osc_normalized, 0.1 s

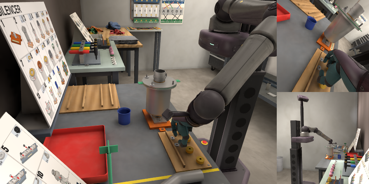R 373 367 21, 0 0 -100, 6 -100 0, 16, tips 17 25 107, 18 68 108, 6 44 74, -10 40 66, -22 39 60. Base. Camera 601 894 469, -14 -90 -42, -99 14 2

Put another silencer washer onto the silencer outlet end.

[0.000, -0.001, -0.037, 0.000, 0.000, 0.000, 0.68, 0.000, 0.000, 0.000, 0.000, 0.000, 0.000, 0.000, 0.000, 0.000, 0.000, 0.000, 0.000, 0.000, 0.000, 0.000, 0.000, 0.000, 0.000]
